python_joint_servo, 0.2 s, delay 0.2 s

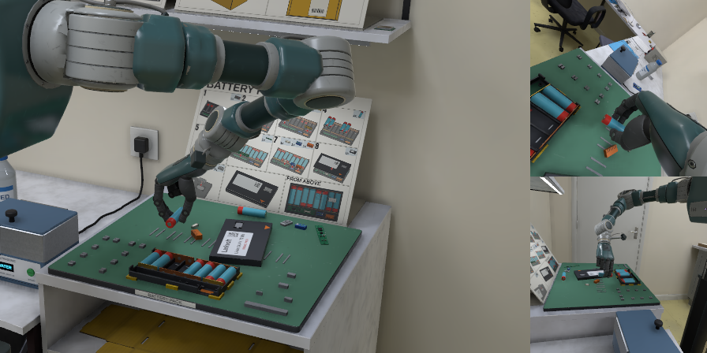R joints 80 43 -115 97 113 -31 -62, 465 -55 71, 7 1 -100, -8 100 0, 13, tips 15 33 124, 23 61 125, 6 61 125, -10 42 56, -22 42 51. Torso joints 835. Base. Camera -780 -726 677, 88 34 -34, 37 -93 4
arm.servo_j([1.399, 0.750, -2.008, 1.699, 1.965, -0.547, -1.090])
arm.gripper.move(0.013)
arm.move_thumb(0.015, 0.033, 0.124)
arm.move_index(0.023, 0.061, 0.125)
arm.move_middle(0.006, 0.061, 0.125)
arm.move_ring(-0.010, 0.042, 0.056)
arm.move_little(-0.022, 0.042, 0.051)
torso.move(0.835)
base.move(0.000, 0.000, 0.000)

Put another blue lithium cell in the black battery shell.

arm.servo_j([1.440, 0.989, -2.166, 2.039, 1.554, -0.380, -0.780])
arm.gripper.move(0.000)
arm.move_thumb(0.015, 0.045, 0.120)
arm.move_index(0.022, 0.055, 0.123)
arm.move_middle(0.006, 0.055, 0.123)
arm.move_ring(-0.011, 0.042, 0.056)
